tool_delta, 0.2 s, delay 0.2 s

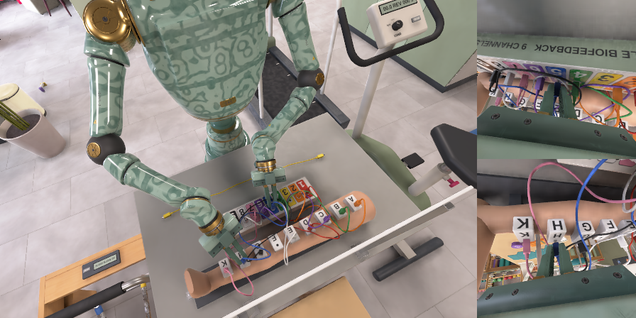R -53 686 109, 50 70 -51, 72 0 70, 11. L 55 750 293, 12 63 -77, 99 1 16, 11. Base. Camera 825, -7 84 54, 100 9 0

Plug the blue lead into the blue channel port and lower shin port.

R514500514500502500489 L515500512500502500489 B500500500
